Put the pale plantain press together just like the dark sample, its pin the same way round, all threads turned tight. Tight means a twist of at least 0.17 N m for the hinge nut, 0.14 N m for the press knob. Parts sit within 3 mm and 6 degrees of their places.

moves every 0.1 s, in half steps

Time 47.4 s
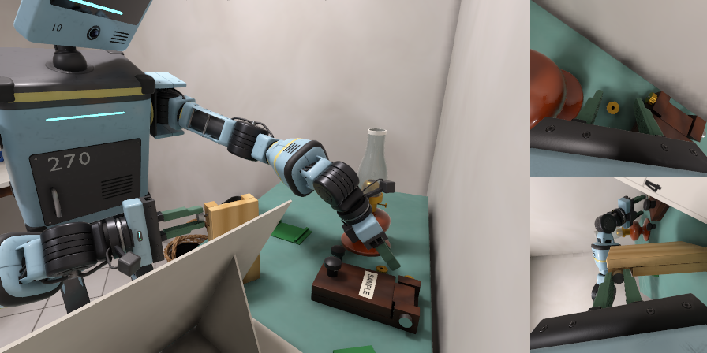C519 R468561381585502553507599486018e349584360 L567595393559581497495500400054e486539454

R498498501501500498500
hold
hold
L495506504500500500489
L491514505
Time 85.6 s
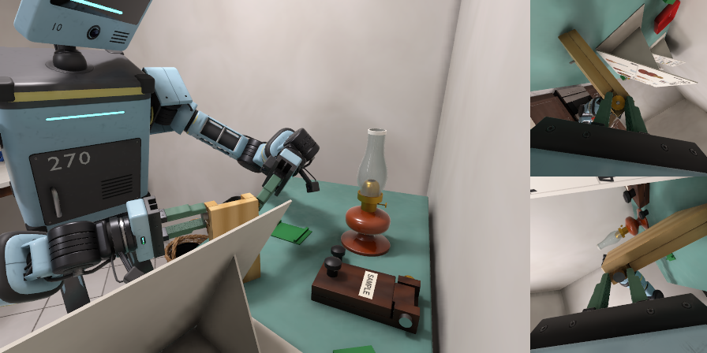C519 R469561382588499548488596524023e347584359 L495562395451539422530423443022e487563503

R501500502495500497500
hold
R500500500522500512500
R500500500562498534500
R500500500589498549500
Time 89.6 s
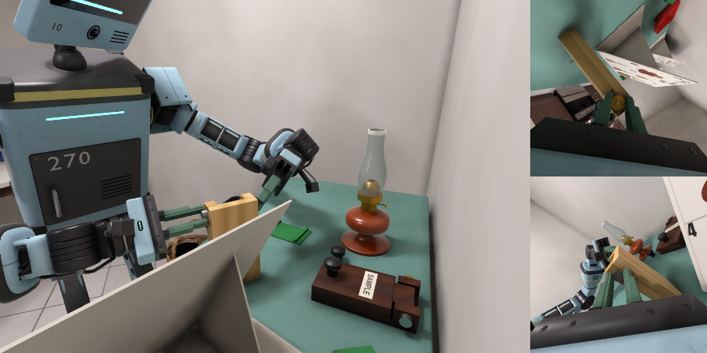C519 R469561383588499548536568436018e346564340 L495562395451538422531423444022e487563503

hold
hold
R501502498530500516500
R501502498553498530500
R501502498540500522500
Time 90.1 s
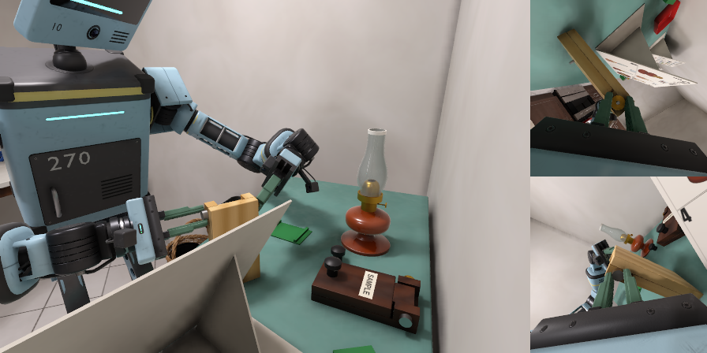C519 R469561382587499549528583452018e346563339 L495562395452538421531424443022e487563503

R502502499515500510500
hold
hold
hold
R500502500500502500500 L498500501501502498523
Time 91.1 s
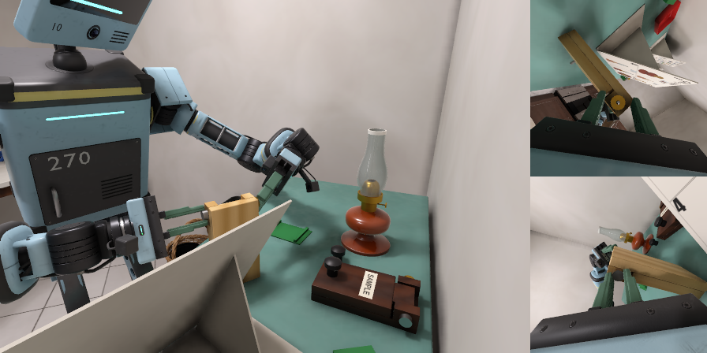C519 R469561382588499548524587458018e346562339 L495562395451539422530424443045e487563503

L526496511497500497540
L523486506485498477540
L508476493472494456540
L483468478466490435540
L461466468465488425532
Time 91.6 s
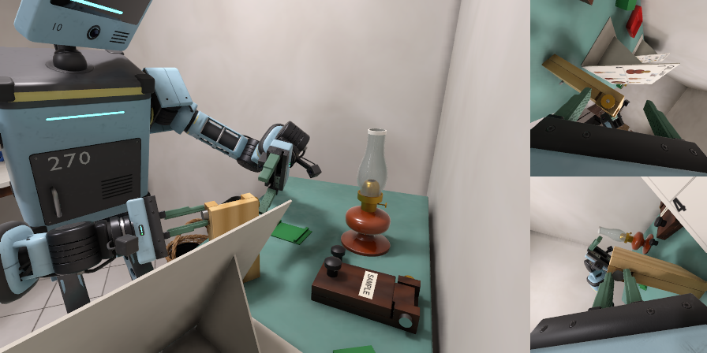C519 R469561382588499548524587458018e346562339 L496556393470537412500408461100e486564507

L451472469468488420500
L451484477474488420500
L454500486479488423500
L456512492484488425500e466544506
L458526498489488426500e451560502
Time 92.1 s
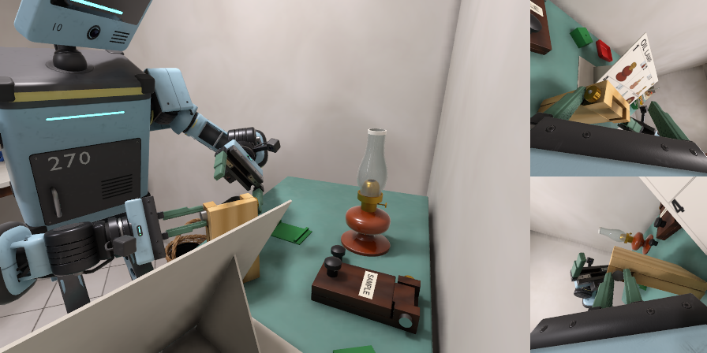C519 R468561382588499548524587458018e345562339 L486555390508529405437427473110e481570512

L462540505494486429500e442564507
L464552513498484430500e432564516
L468564520503484432500e421562523
L472568527508482435500
L477566528510480441500
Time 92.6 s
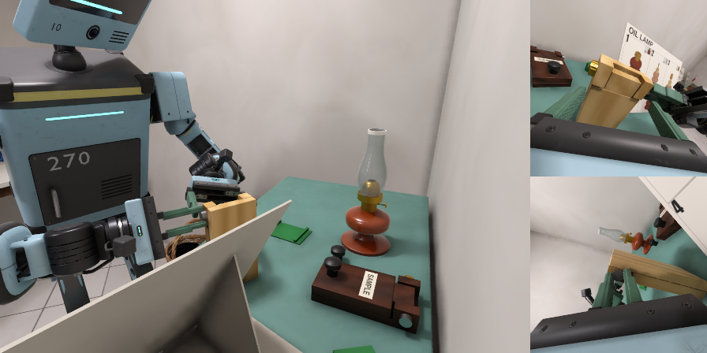C519 R468561382588499548524587458018e345562339 L477569395539516409411482458110e462586516

L478554523510482449500
L486532515507488469500
hold
hold
hold
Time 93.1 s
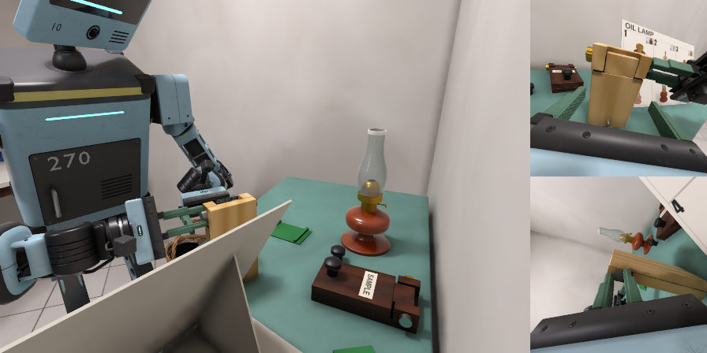C519 R468561382588499548524587458018e345562339 L474575398548512413412501452110e451592519

hold
hold
L508502491
L513506481
L521508473499498502500
L524510468
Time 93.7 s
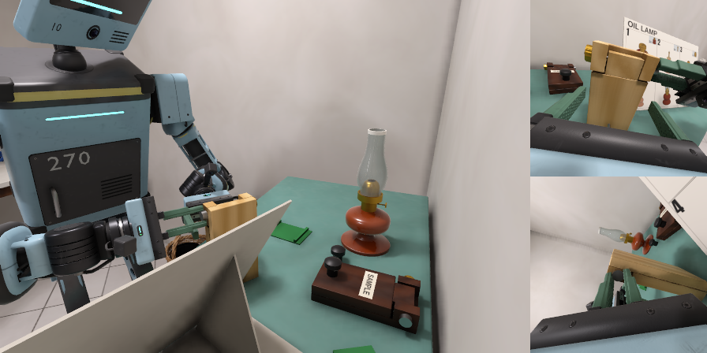C519 R468561382588499548524587458018e346562339 L478576394549512413413499451110e452592516

L524508468
L522506469
L520506469498498501500
L518504470
L515502475500500500500
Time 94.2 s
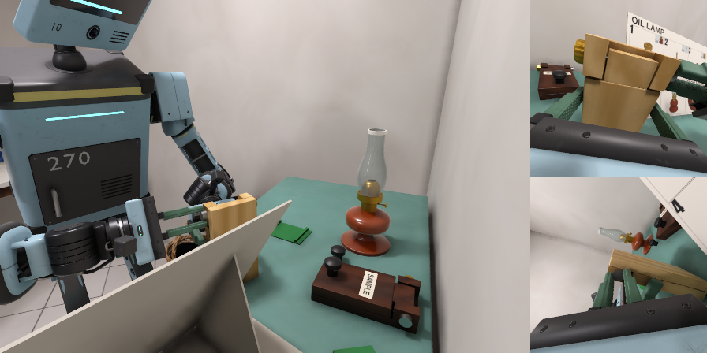C519 R469561382588499548524587458018e346562339 L483577385549511414413499451110e454593507

L511502482
L508502491
hold
hold
L500500500500500500460
L500500500500500500460
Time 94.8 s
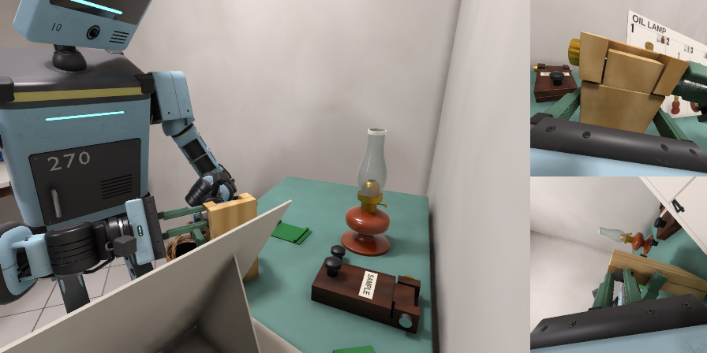C519 R469561382588499548524587458018e346562339 L484578383549511414413499451106e456592505

L500502500500500500460
L495500497501502502490
L495500497501502502490e493504498
L495500497498500501490e491506498
L496500499498500501500e496504499
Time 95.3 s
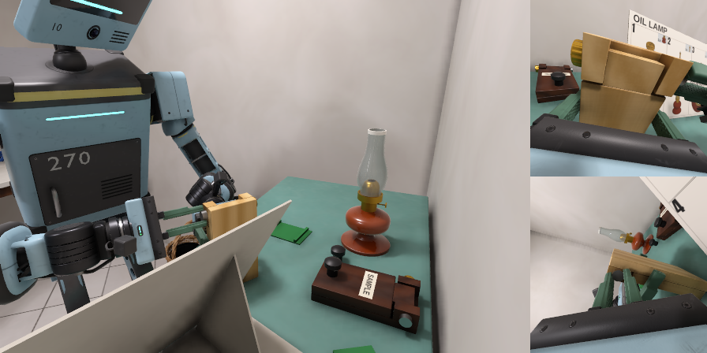C519 R468561382588499548524587458018e345562339 L485578384549512414413499450101e455593505

Le498502499
hold
hold
hold
R502502501500500500526
hold
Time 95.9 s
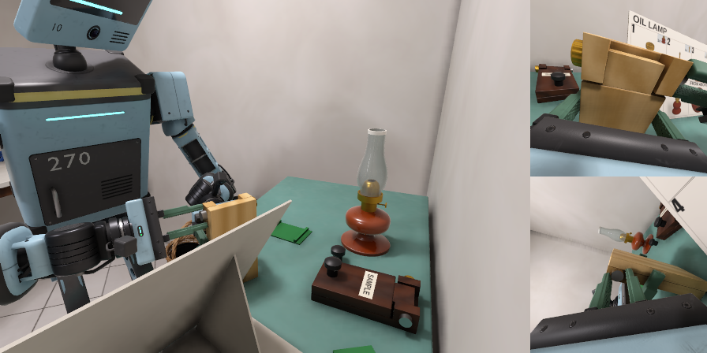C519 R469561382588499548524587458032e345562339 L484578384549511414413499450101e455593505

hold
hold
hold
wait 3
R495500497 L498498499
R485500490 L498494499
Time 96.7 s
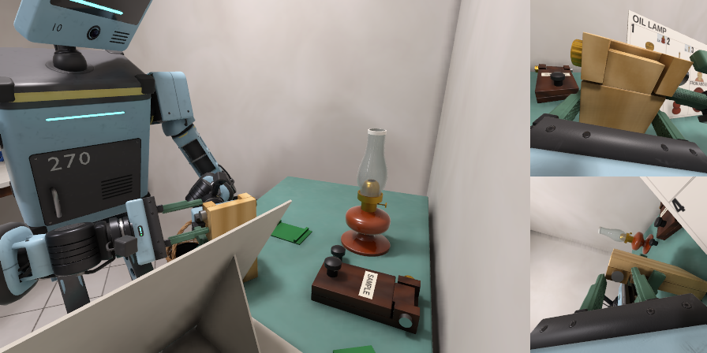C519 R468561382588499548524587458044e345562339 L484578383549511414413499450101e455593505

R470502484 L498488499
R460502478 L498480499
R458500479 L498476499
R465500481 L498480501500502500500
R477500486 L500486500
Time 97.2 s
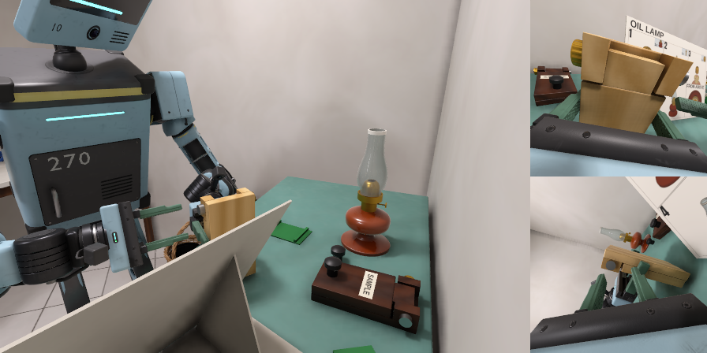C519 R459561377588499548524587457044e335563337 L484574383549512413413498451101e457592504

L500492500
R498500501
hold
hold
L516502504520500505500
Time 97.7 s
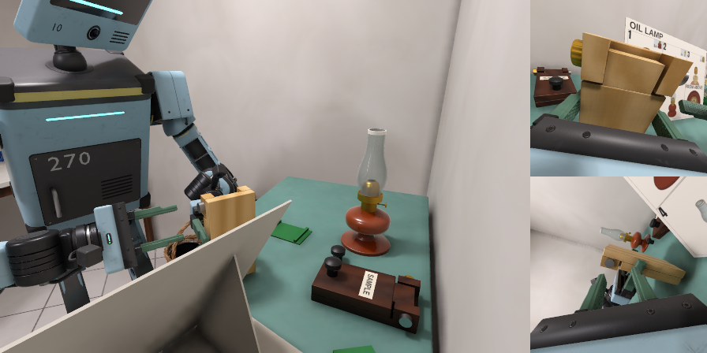C519 R458561376588499548524587458044e334563337 L484574383548514413413499451101e458592504

L532508509541500511500e576452482
L545504512558502514500e594430466
L550504513570506517500e595418447
L543502519575508520500
L529516527578510525500
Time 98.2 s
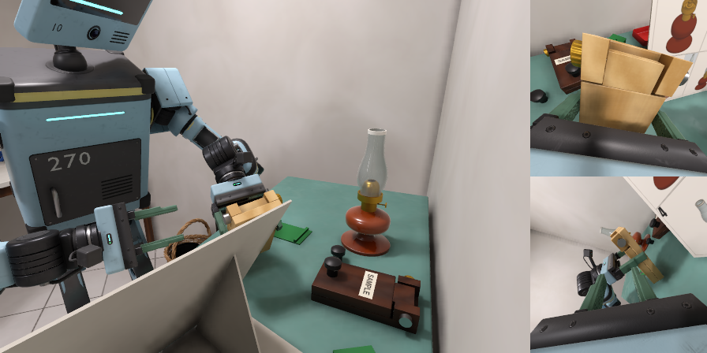C519 R458561376588499548524587458044e334563337 L495576387537568437409511459101e480573493

L508530535577512527500e548426436
L490546543576514530500e543420448
L473564550574516530500e538420460
L462576555572516531500e528428460
L460576549563512529500e515448460
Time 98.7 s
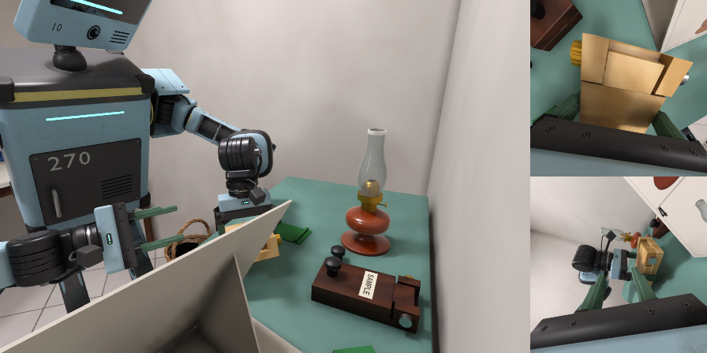C519 R458561376588499548524587458044e334563337 L488592399506600493402505480101e491553479

L467560537549508525500e505466461
L481534520527506515500e501482475
L494510508510502505500e500492492
Le499496498
hold
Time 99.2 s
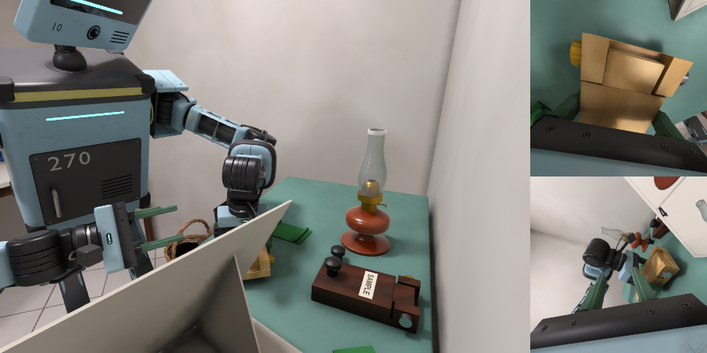C519 R458561376588499548524587458044e334563337 L485599403497599511401498484101e492549474

hold
hold
L500498500
L500504500e502494499
L500506500e504490499
L500504500e504488499
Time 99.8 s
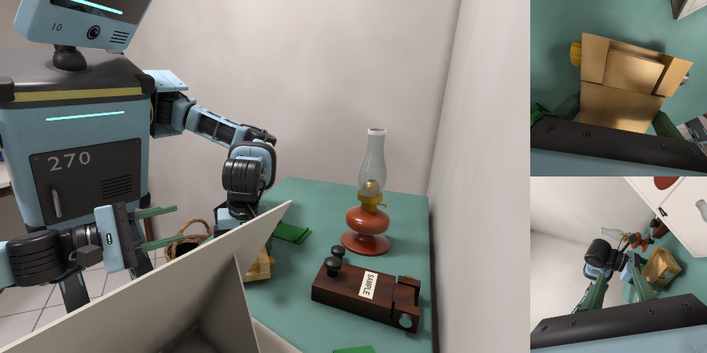C519 R458561376588499548524587458044e334563337 L485600402497599511401499484101e492548474

L500502500e504490499
L500500500e502494499
L500502500
L500502500
L498502501
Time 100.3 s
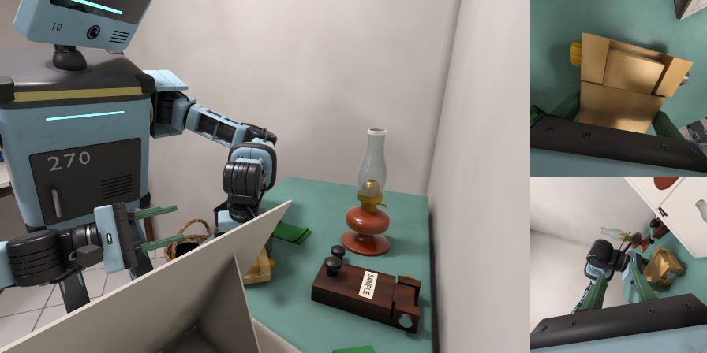C519 R458561376588499548524587458044e334563337 L485602402497599511401499484101e492547474

L500500500
L500502500
L500502500
L498502501
L500502500
L500496500
hold
